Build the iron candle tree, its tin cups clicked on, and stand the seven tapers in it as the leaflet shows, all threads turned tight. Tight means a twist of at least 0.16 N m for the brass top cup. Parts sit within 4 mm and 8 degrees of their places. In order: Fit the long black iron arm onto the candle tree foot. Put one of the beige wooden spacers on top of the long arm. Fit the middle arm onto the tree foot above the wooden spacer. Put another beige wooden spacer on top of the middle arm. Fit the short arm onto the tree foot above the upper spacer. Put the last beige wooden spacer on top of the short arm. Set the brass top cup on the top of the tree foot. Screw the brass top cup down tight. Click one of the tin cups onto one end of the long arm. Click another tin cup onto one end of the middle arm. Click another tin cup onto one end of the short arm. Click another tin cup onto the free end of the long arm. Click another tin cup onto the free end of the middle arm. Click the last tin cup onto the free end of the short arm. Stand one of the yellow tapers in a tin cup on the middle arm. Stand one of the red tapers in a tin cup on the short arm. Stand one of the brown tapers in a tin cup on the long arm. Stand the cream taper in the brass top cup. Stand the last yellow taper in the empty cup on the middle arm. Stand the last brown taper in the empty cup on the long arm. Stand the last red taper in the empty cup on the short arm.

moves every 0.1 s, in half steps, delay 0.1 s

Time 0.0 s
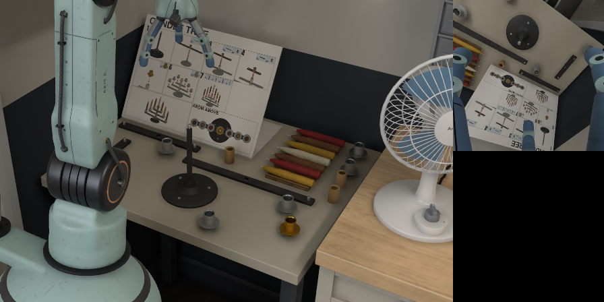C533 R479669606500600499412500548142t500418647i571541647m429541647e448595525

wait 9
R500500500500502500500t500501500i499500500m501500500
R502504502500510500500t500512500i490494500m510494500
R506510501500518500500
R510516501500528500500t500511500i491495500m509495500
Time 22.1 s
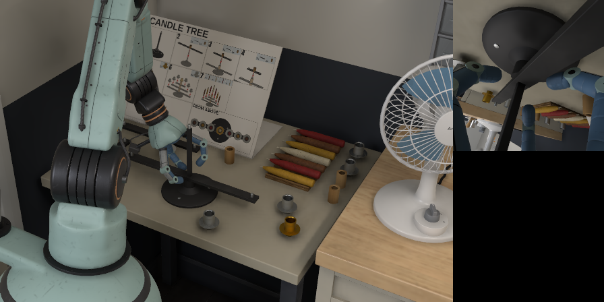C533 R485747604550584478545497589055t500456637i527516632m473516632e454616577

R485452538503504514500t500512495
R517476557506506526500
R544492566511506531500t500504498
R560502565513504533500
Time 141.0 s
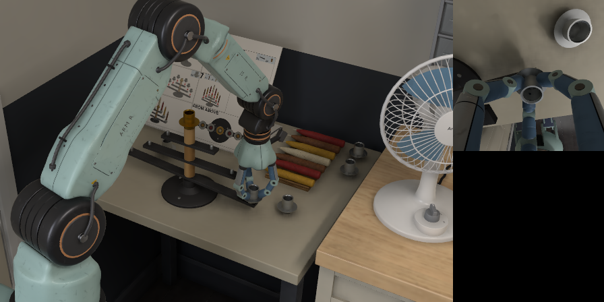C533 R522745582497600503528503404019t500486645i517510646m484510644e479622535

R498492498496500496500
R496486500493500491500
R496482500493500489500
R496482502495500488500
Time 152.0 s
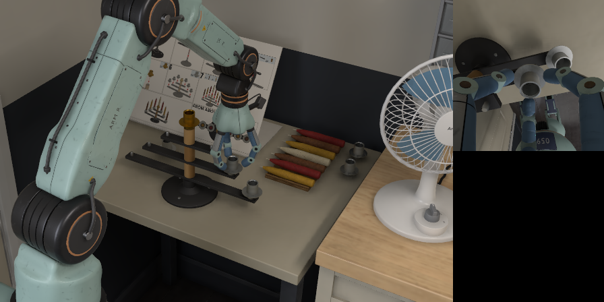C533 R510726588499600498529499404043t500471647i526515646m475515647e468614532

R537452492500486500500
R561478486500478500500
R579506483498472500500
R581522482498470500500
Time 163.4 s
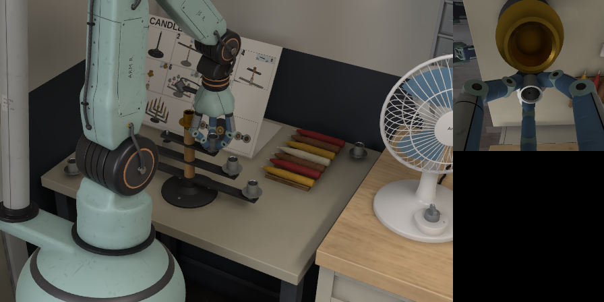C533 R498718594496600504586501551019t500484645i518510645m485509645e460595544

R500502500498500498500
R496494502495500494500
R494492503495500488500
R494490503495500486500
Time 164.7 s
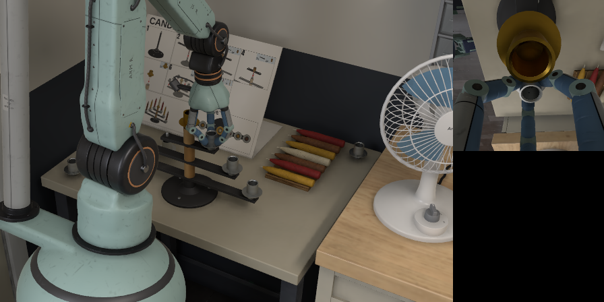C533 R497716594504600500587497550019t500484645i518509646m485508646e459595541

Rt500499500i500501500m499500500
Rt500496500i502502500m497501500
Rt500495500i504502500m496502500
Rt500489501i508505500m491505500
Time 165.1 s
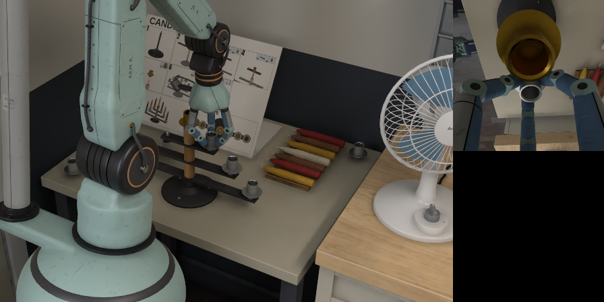C533 R497717594503600500587497549025t500481645i520511646m482509646e459595541

Ri507504500m492506500
Ri504502501m494504501
Rm498502500
hold
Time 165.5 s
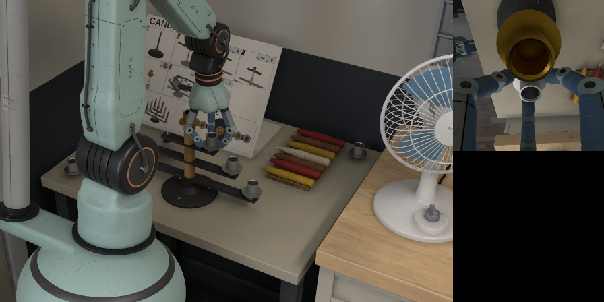C533 R497717594503600500587497549043t500471647i526515647m474514647e459595541

R500496500i499500500
R498474500
R502452502
R523444512500492500500
R551452525498482500500
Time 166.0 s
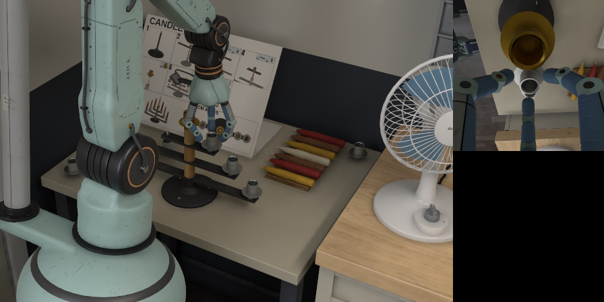C533 R497711594504600500587497549043t500471647i526515647m474514646e456594537

R574476539496476500500
R587504546498474500500
R593520548498472500500
R591524546498472500500
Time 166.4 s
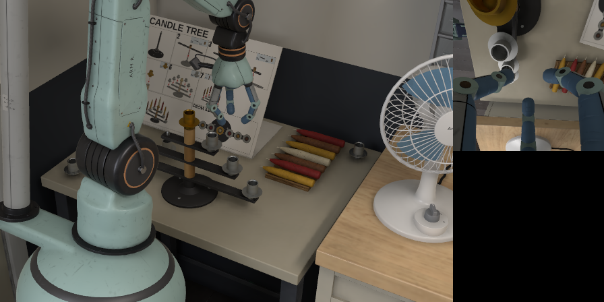C533 R512706602503600499578498562043t500471647i526515647m474514646e462596546

R590528544500472500500
R591532546502472500500
R589534546502472498500
R587534546502472498500
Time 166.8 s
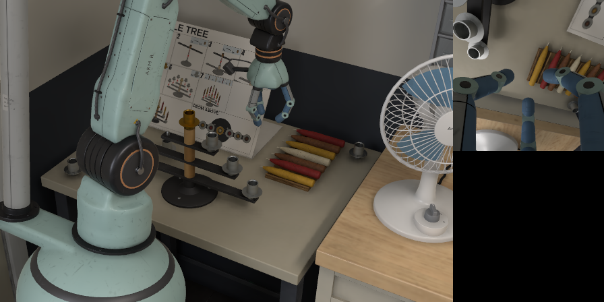C533 R532711611501600499563500577043t500471647i526515647m474514646e477602561

R589534546502472498500
R591536546502472498500
R589536546502472498500
R587536544504472498500
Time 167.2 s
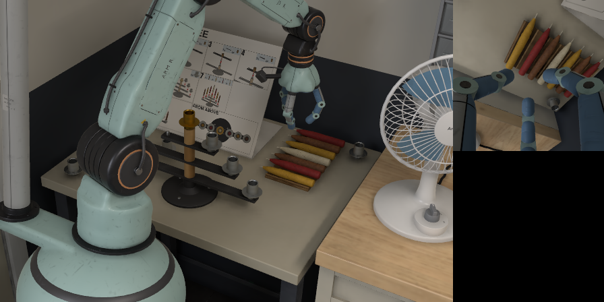C533 R551719621502600500546499589043t500471647i526515647m474514646e493612572

R587536544504472498500
R587536544504472498500
R587538544504472498500
R587538544504470496500
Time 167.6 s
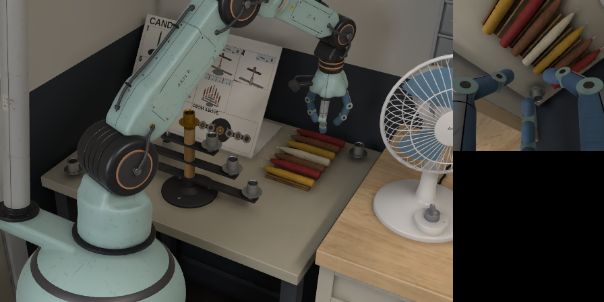C533 R570727631501600502526498597043t500471647i526515647m474514646e507627581

R584536542506472495500
R578534539506474495500
R561528530505480493500
R542520522505486493500
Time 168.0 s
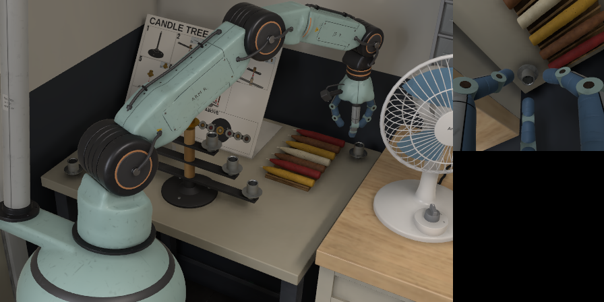C533 R589735640502600505505495600043t500471647i526515647m474514646e520648586

R521510512504492498500
hold
R500500502
R498498502500500498500
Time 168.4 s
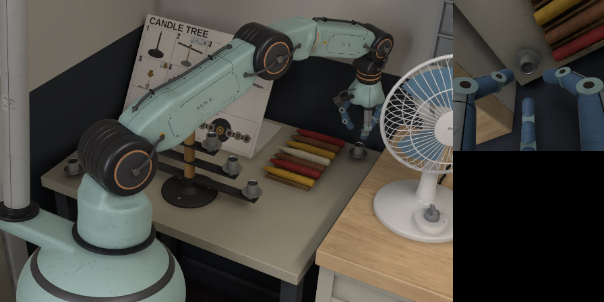C533 R595738643503600508498492600043t500471647i526515647m474514646e524657587

hold
R500500500
hold
hold
hold
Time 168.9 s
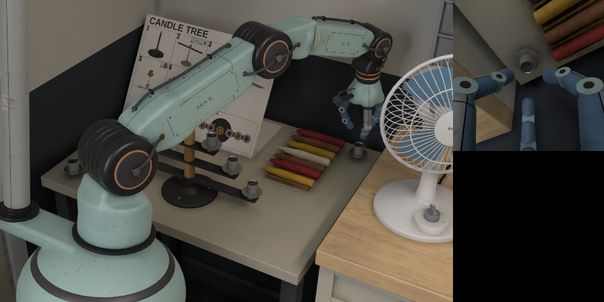C533 R595738643504600508498492600043t500471647i526515647m474514646e523656587

R502500500
hold
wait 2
R500524500
R498548500
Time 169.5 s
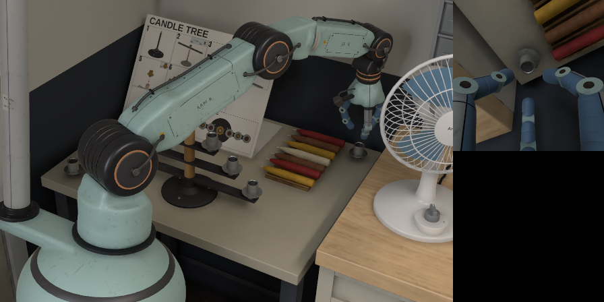C533 R595738643504600508498492600043t500471647i526515647m474514646e523657587

R500558500
R500556500
R500546500
R500534500
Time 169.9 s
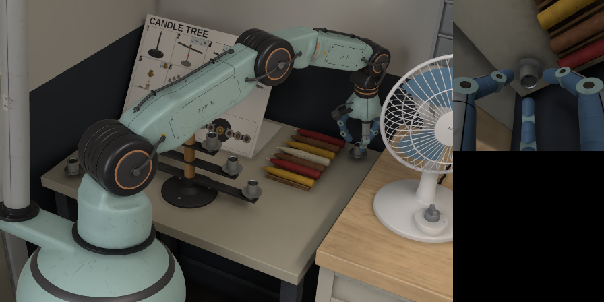C533 R595749643504600508498493600043t500471647i526515647m474514646e525662588

R500518500
hold
hold
Rt500505500i495497500m504498500
hold
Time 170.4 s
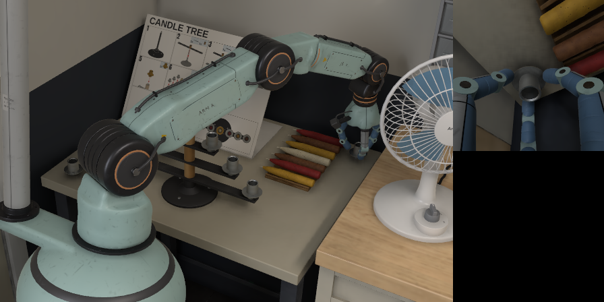C533 R595753643504600508498492600043t500471647i526515647m474514646e525664589

Rt500505500
Rt500505500i495497500m504498500
Rt500505500i495497500m504498500
Rt500505500i495497500
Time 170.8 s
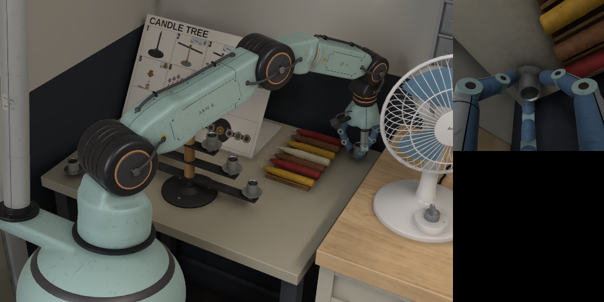C533 R595753643504600508498492600032t500476647i521512647m478512646e525664589

Rt500502500i495497500m504498500
Rt500499500i499500499m501499500
Rt500509495i487493493m512493494
Rt500519490i476486484m523487486
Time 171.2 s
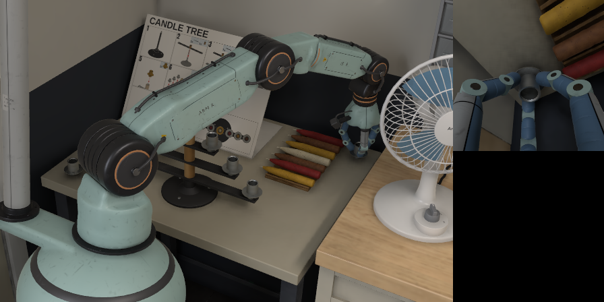C533 R595753643504600508498492600025t500480647i517510647m481511647e525664589

Rt500526485i468482476m531483477
Rt500524487m530484479
Ri471483478
Rt500520489i474484481m528486483
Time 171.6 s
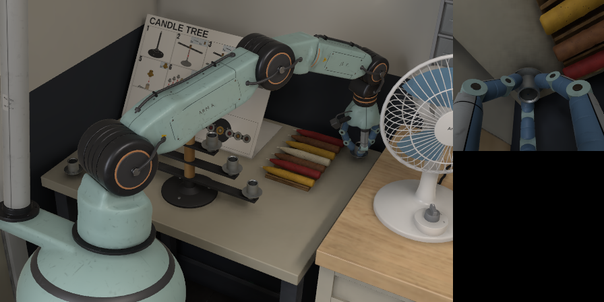C533 R595753643504600508498492600020t500483645i514509645m482509645e525664589

Rt500515493i479487487m522490488
R500494500
R500472500t500516492
R494448501
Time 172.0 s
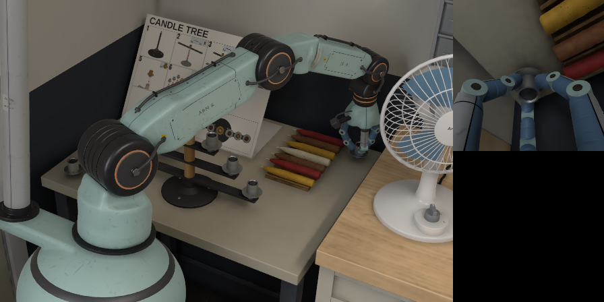C533 R595753643504600508498492600020t500483645i514509646m482509645e525663589

R470436499498500502500
R440434498494498505500
R417448496492496505500t500517491i478486485m524489487
R405466493490496505500t500520489i475484482m527488484
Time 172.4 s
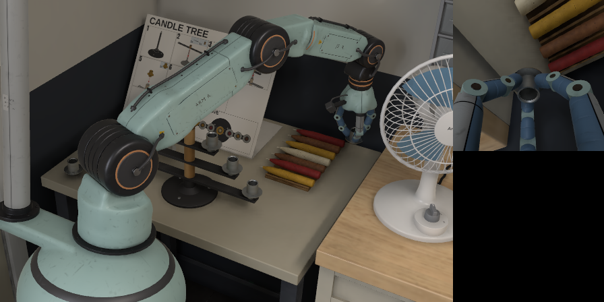C533 R588740642503600506497494600020t500483645i515509646m482509645e520651588

R399476489492496505500t500522487i472483479m529486481
R398480487492496505500t500523486i471482477m530485479
R398482487494496503500m530485480
R395482490496494502500t500523487
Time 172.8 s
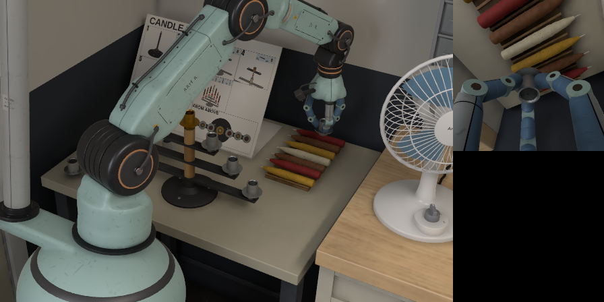C533 R567734640500600501494499600020t500483645i515509646m482509645e508634587

R395482490496496502500
R396482488496496500500
R399484489498496500500
R395486490498494500500
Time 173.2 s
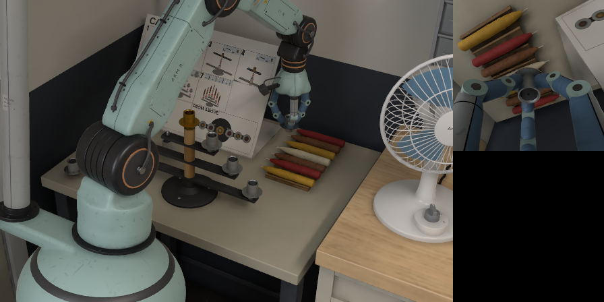C533 R544730638501600498491502600019t500483645i515509646m483509645e495621583

R397486490
R397486492500496502500
R397488492500494502500
R397490490498494502500
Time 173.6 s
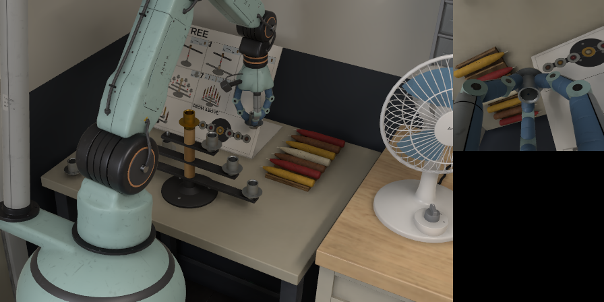C533 R521727636501600498487502599019t500483645i515509646m483509645e482611578

R397490490498494502500
R395492490500494502500
R396492488500494502500
R394494486500494502500
